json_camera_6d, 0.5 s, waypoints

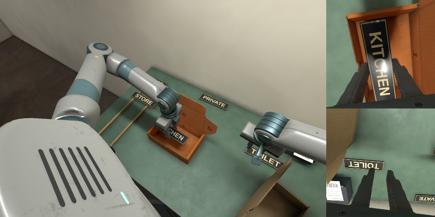R 355 156 740, 24 40 88, -76 -49 43, 26. L 40 113 931, 9 57 82, 60 -69 42, 49. Base. Camera 946, -9 -57 -81
{"right": {"position": [0.355, 0.156, 0.740], "rotation": [-0.603, 0.775, -0.188, -0.761, -0.489, 0.427], "gripper": 0.026}, "left": {"position": [0.040, 0.113, 0.931], "rotation": [-0.798, -0.452, 0.399, 0.597, -0.687, 0.415], "gripper": 0.049}, "base": [0.000, 0.000, 0.000]}

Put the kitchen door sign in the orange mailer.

{"right": {"position": [0.354, 0.156, 0.739], "rotation": [-0.602, 0.776, -0.187, -0.761, -0.488, 0.428], "gripper": 0.026}, "left": {"position": [0.047, 0.128, 0.949], "rotation": [-0.797, -0.449, 0.404, 0.597, -0.688, 0.413], "gripper": 0.040}, "base": [0.000, 0.000, -0.001]}
